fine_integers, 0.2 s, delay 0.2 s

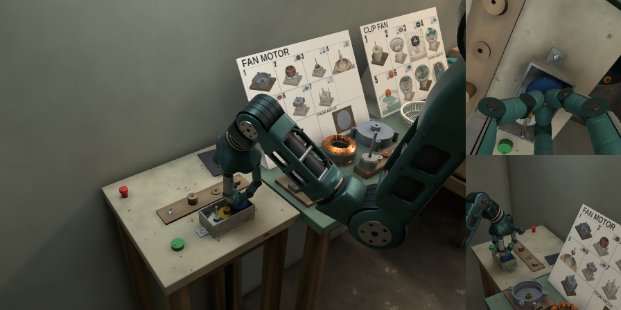R 427 98 61, 0 0 -100, -99 15 0, 0, tips 0 -8 152, 9 5 152, -7 4 152. Base. Camera -24 519 606, 61 -55 -57, -68 -74 -1
42745,9768,6065,-20417,23866,-12,42,0,-806,15198,859,496,15206,-655,378,15244,0,0,0

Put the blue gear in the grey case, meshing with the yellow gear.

42738,9780,5222,-20400,23856,-23,0,0,-252,14904,45,88,14746,199,-74,14772,-9,0,-4
